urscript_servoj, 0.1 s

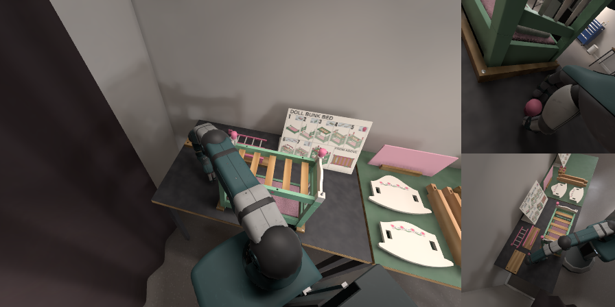R joints 1 81 52 84 -168, 566 -27 26, -2 -12 -99, -98 17 0, 42, tips 15 19 124, 21 75 125, 4 76 125. Torso joints 727. Base. Camera 9 139 895, 57 -29 -77, -45 -89 0
servoj([0.0114, 1.4139, 0.9129, 1.4723, -2.9367])
rq_move(144)
set_thumb([0.015, 0.019, 0.124])
set_index([0.021, 0.075, 0.125])
set_middle([0.004, 0.076, 0.125])
set_torso([0.727])
set_base([0.000, 0.000, 0.0000])

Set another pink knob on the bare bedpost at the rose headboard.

servoj([0.0110, 1.4112, 0.9172, 1.4697, -2.9366])
rq_move(163)
set_thumb([0.016, 0.024, 0.125])
set_index([0.021, 0.070, 0.125])
set_middle([0.004, 0.071, 0.125])
set_base([0.000, 0.000, -0.0004])
